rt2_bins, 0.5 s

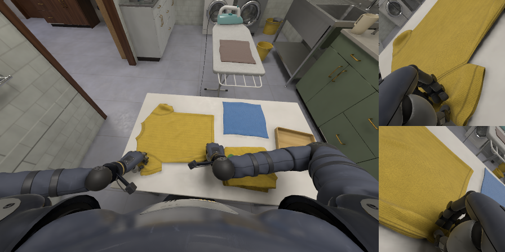R 336 -97 14, 3 0 -100, 100 -1 3, 4, tips 16 42 119, 20 60 123, 4 63 123, -13 64 122, -28 66 110. L 288 225 15, 2 -1 -100, -90 43 -2, 9, tips 16 -40 120, 21 -62 123, 4 -67 124, -13 -67 122, -28 -69 109. Base. Head 0 57. Camera 120 0 631, 54 0 -84, 0 -100 0

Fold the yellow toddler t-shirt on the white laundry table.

0 130 128 129 128 128 128 255 128 127 130 128 126 128 128 125 129 128 123 128 128 124 128 130 127 128 128 128 128 255 127 127 129 128 131 128 128 132 128 128 134 128 128 134 128 128 128 128 128 128
